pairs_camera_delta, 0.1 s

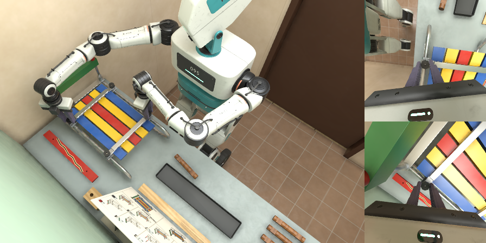R -536 -9 1253, -2 48 88, 99 10 -3, 29. L -163 -41 1277, -2 47 88, -41 80 -44, 28. Base. Camera 1255, 2 -47 -88

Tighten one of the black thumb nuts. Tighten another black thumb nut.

R: position x=+0 y=+0 z=+0 rotation rx=-0.1 ry=+2.3 rz=+4.4 grip=+15 | L: position x=+0 y=+0 z=+0 rotation rx=-0.1 ry=+2.3 rz=+4.4 grip=+15
